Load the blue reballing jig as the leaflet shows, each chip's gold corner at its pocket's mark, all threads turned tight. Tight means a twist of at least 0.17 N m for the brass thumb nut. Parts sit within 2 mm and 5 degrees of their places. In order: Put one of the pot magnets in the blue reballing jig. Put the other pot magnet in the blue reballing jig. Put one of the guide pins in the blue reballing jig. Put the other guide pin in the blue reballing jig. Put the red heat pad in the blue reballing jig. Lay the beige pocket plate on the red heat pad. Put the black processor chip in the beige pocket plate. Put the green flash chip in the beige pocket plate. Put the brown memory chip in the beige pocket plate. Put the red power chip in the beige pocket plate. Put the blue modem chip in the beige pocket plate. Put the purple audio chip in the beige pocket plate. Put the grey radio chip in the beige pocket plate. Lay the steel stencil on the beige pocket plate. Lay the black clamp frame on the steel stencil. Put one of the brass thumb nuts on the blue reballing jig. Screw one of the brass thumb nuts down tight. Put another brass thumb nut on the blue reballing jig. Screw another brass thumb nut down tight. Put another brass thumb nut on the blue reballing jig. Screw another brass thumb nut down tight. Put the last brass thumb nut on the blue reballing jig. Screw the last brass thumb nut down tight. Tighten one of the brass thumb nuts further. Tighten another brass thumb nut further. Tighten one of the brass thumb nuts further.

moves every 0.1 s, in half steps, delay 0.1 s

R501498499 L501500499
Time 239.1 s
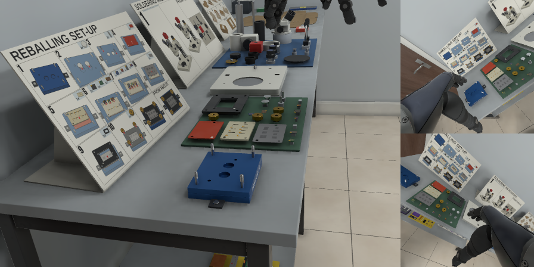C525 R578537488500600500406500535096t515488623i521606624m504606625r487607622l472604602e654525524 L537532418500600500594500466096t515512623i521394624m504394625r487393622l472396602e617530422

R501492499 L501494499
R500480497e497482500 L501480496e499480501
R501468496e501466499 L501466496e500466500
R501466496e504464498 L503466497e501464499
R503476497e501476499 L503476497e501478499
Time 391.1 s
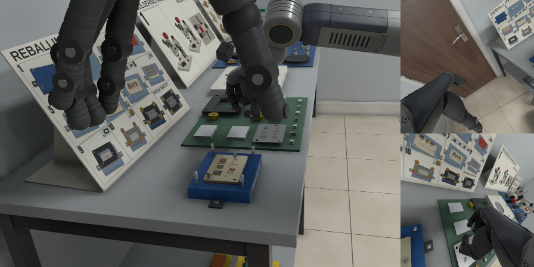C525 R511584452499600501459499591006t517531605i519559605m506543573r490540565l478539559e598551413 L491525312500600500596500472096t515512623i521394624m504394625r487393622l472396602e525495372

R513498551501532499500t500505499i500497499m500500499r500500499l501500500
R512498549501532499500t500500501i500502501m500501500r499500500l501500500e483496553
R512498549501530501500t500499500m499500500e482494552
R513498551500530500500i499504502m500500501r500500501e483492547
R513500548500532500500
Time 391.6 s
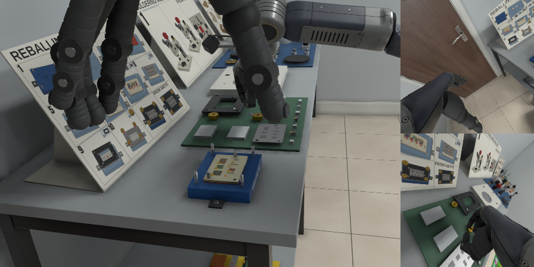C525 R514584466499600502488498599006t518532606i518562608m506544574r490540565l479539559e594549426 L491525312500600500596500472096t515512623i521394624m504394625r487393622l472396602e525495372

R511498546500532500500
R512498549501530499500
R512500549501530499500
R511506546501530501500
R510514542501528501500
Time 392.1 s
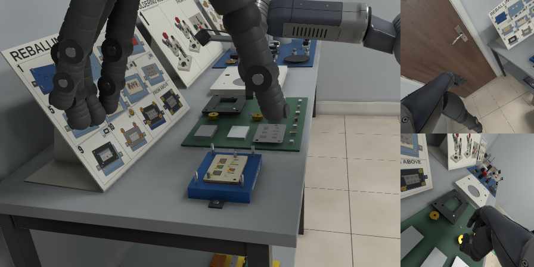C525 R517585480501600502517498598007t518531606i518563608m506544574r490540566l479539559e588547435 L491525312500600500596500472096t515512623i521394624m504394625r487393622l472396602e525495372

R508528532500522500500
R506538520500514500500
R503540508
R501534501
R503520497
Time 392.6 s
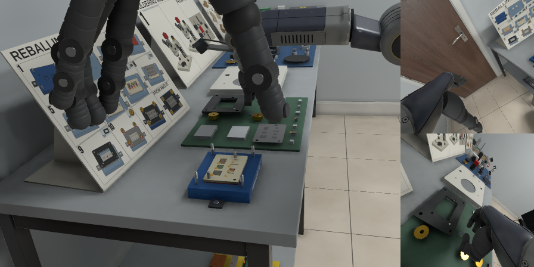C525 R519594486501600502531498595007t518531606i518563608m506544574r490540566l479539559e586546437 L491525312500600500596500472096t515512623i521394624m504394625r487393622l472396602e525495372

hold
hold
hold
R500510500
R499522499500498500500
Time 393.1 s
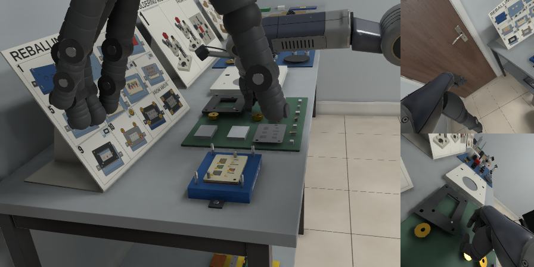C525 R519596486501600502531498595007t518531606i518563608m506544574r490540566l479539559e586546437 L491525312500600500596500472096t515512623i521394624m504394625r487393622l472396602e525495372

R499522499e497498509
R501514499
R500506500
hold
hold
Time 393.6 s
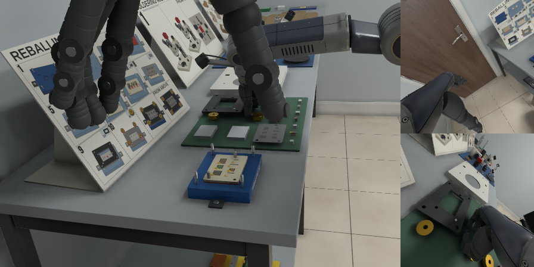C525 R518600486500600502530498595007t518531606i518563608m506544574r490540566l479539559e586546437 L492525312500600500596500472096t515512623i521394624m504394625r487393622l472396602e525495372

R501500499
Rt500504500i500496500
hold
Ri501495500
Rt500503500i501495500
hold
Rt500498500i499500500
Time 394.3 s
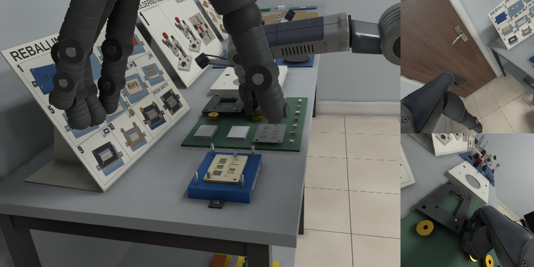C525 R518600486500600502530498595001t518535606i519558608m506543574r490540566l479539559e586546437 L491525312500600500596500472096t515512623i521394624m504394625r487393622l472396602e525495372

Rt500500499i500498499m500500499r500500499
Rt500501498i500497498m500500497r500500497l500500497
Rt501503499i501496499
Rm500500497r500500497
Rt500503499m500500497r500500497l501501498
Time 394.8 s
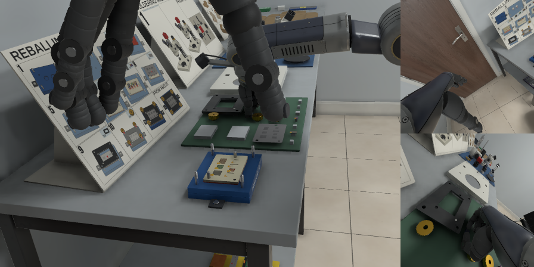C525 R518600486501600502530498595001t518534606i519557607m506544571r490540563l479539557e586546437 L491525312500600500596500472096t515512623i521394624m504394625r487393622l472396602e525495372

Ri500496498m500500497l501501498
Rt500504498m500500497r500500497l500501498
Rm500500497l500500498
R501492499
R501482499m500501498r500501498l500501498
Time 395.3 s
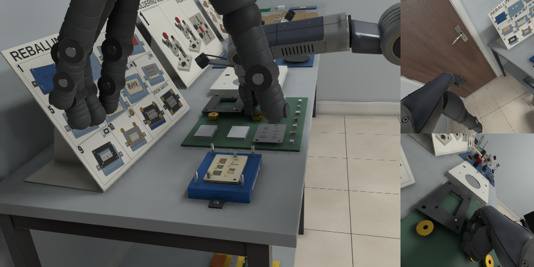C525 R518600486501600502530498595001t517534606i518557608m507544567r490540559l479540554e586546437 L491525312500600500596500472096t515512623i521394624m504394625r487393622l472396602e525495372

R501466499
R500452497500496500500
R500438486500476500500m500500499r499502499
R496432472500454500500
R493456455500430500500
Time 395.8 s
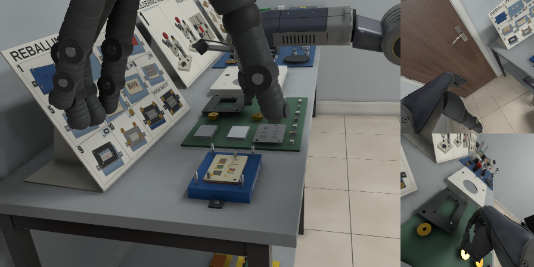C525 R518590485500600502523498597002t517534606i518557608m507545565r490541557l478541552e588547436 L491525312500600500596500472096t515512623i521394624m504394625r487393622l472396602e525495372

R491486445500412500500
R491500442500408500500
R490498444501412501500
R490498447501414501500
R490498449501414501500
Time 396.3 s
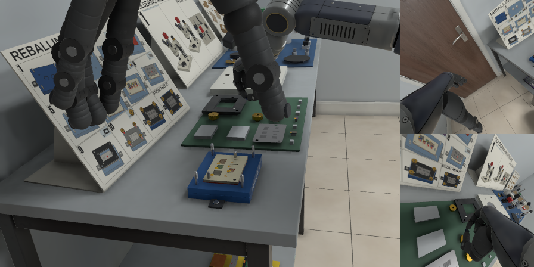C525 R515584470499600501443498582002t517534606i518557608m507544565r490543557l478542552e598551409 L491525312500600500596500472096t515512623i521394624m504394625r487393622l472396602e525495372

R491500448501410501500
R491500445500406500500
R490500444500404500500
R490500444500404500500
R491500442500404500500e500500579
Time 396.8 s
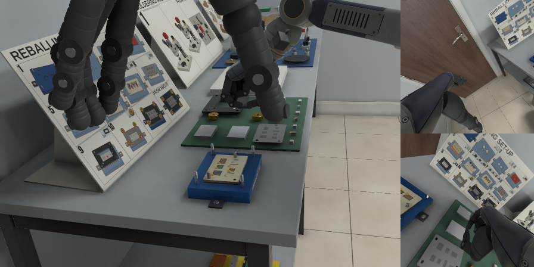C525 R511584456497600501401497510002t517534606i518557608m507544564r490543557l478542552e598551411 L491525312500600500596500472096t515512623i521394624m504394625r487393622l472396602e525495372

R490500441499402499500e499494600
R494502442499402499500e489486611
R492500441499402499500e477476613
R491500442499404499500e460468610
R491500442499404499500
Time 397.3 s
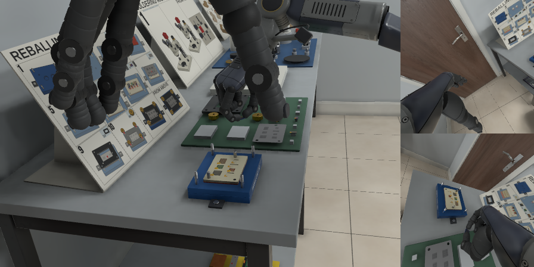C525 R508584440497600499430497428002t517534606i518557608m507544564r490543557l478542552e594546438 L491525312500600500596500472096t515512623i521394624m504394625r487393622l472396602e525495372

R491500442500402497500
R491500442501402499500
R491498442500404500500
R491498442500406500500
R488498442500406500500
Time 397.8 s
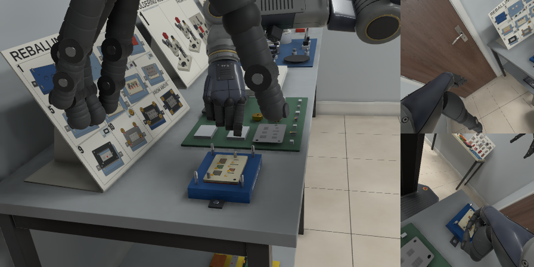C525 R505584425500600498514498401000t518537605i519555606m507544564r490543557l478542552e570534453 L491525312500600500596500472096t515512623i521394624m504394625r487393622l472396602e525495372

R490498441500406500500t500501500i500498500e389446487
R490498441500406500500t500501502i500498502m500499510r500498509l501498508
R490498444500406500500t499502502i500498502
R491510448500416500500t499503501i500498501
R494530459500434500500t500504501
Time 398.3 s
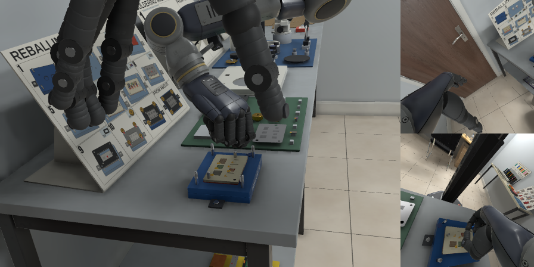C525 R501585409502600499586498449000t517539606i519552608m507543573r490541565l479539559e543522443 L491525312500600500596500472096t515512623i521394624m504394625r487393622l472396602e525495372

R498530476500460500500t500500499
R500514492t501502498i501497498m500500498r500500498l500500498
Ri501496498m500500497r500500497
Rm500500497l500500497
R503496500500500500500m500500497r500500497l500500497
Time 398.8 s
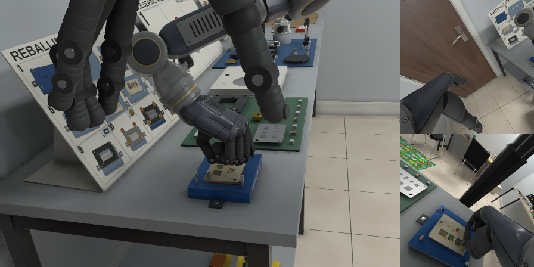C525 R500589405503600500596497471000t518540606i520551608m507543572r490541564l479539558e539520437 L491525312500600500596500472096t515512623i521394624m504394625r487393622l472396602e525495372

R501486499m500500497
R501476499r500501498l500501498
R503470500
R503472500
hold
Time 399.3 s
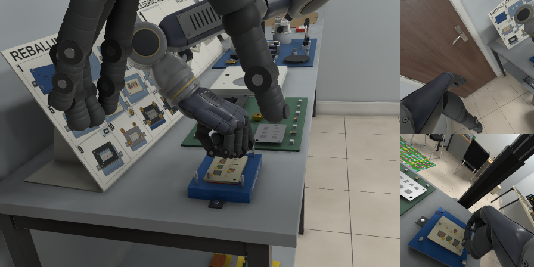C525 R500584405503600500596497471000t518540606i520551608m507543569r490541561l478540555e539520439 L491525312500600500596500472096t515512623i521394624m504394625r487393622l472396602e525495372

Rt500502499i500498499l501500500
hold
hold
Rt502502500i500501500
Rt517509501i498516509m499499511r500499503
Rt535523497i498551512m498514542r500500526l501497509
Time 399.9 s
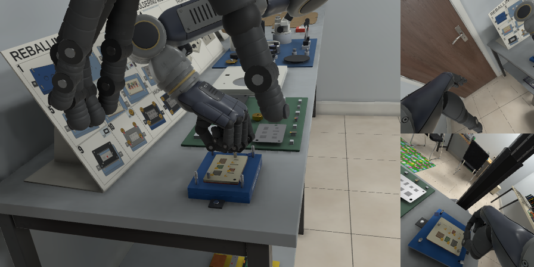C525 R500583405503600500596497471000t521541607i519555610m507543571r490541561l479540555e539520439 L491525312500600500596500472096t515512623i521394624m504394625r487393622l472396602e525495372

Rt542537486i503578497m495562556r496531556l496508536
Rt529545474i506574480m498604525r492585546l487545548
Rt506544469i509543478m500592496r493602510l480578525
Rt494530478i506515487r496575481l483574496
Rt493516486i503501499l493537486
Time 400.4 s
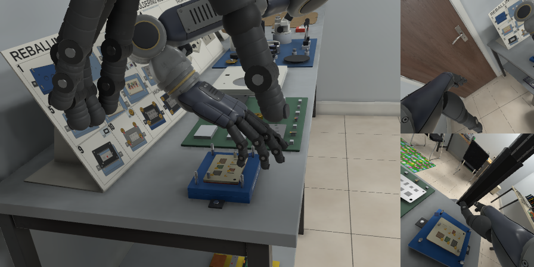C525 R500583405503600500596497471030t561598577i525642600m504646610r482637605l461609598e539520439 L491525312500600500596500472096t515512623i521394624m504394625r487393622l472396602e525495372

Rt496501500i496483515m500486509r500502498l499510492
Rt496483510i491454526m499442517r502462520l502489507
Rt487466515i492423524m500406491r506414509l509449511
Rt475455507i496425510m502416459r507407472l516424486
Rt471460496m504454454r506437448l515437462
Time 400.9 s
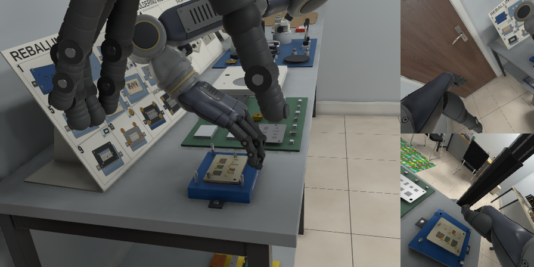C525 R500583405503600500596497471000t544574587i516570629m504555605r487561609l466567602e539520439 L491525312500600500596500472096t515512623i521394624m504394625r487393622l472396602e525495372

Rt478473496r502478461l511473460
Rt489487497i501493498r501497486l504496479
Rt496495498i501495498m500500495r500500494l501500493
R503496500500506500500t498497498
R504488504500518500500i500499500
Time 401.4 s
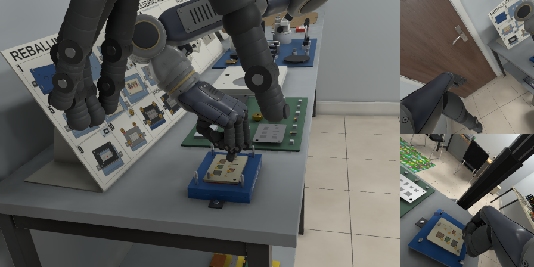C525 R500583405503600499595497470000t523546581i518547624m506544575r490540567l478539560e540520439 L491525312500600500596500472096t515512623i521394624m504394625r487393622l472396602e525495372

R506486508500538500500t498498499i500499500
R507490512501560501500
R509496517501578501500i500501500
R512498519499588501500i500501501e578542540
R512500519499592501500
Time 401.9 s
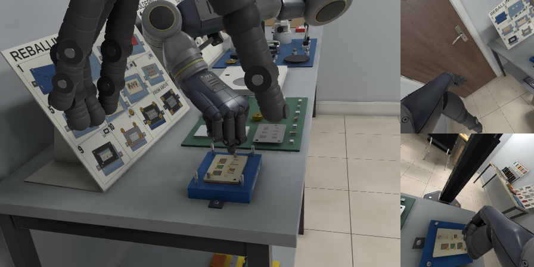C525 R502581409501600499562498422000t522544580i517548624m506544575r490540566l478539560e554528448 L491525312500600500596500472096t515512623i521394624m504394625r487393622l472396602e525495372

R510500518500592500500
R510500518500592500500
R510498518501592501500
R510498518503592500500
R510500518501590499500e587544439
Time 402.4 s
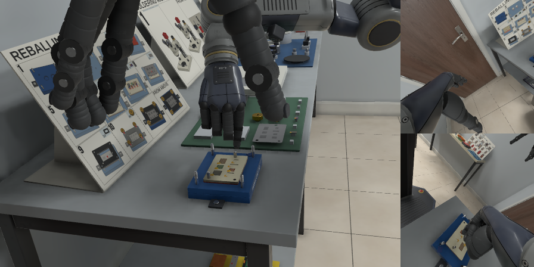C525 R504581414500600499479499402000t521544580i518546624m506544575r490540566l478539560e581543443 L491525312500600500596500472096t515512623i521394624m504394625r487393622l472396602e525495372

R509500517500590500500
R509498517501592499500
R509498517501592499500
R509500517503590500500
R510500518503590500500
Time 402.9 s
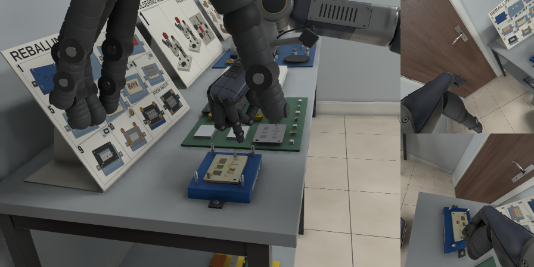C525 R506581419499600499412498453000t521544580i518546624m506544575r490540566l478539560e599550412 L491525312500600500596500472096t515512623i521394624m504394625r487393622l472396602e525495372

R510500518503590497500
R510504515503586497500e516478398
R509510514501574499500e508476412
R506516508501554499500
R506526503501530499500
